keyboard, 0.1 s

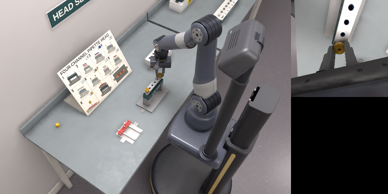R 88 1112 1016, 1 100 0, -100 1 3, 23. Base. Camera 1262, 0 79 61, 100 -1 0

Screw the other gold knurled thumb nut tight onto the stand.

> e12 x23
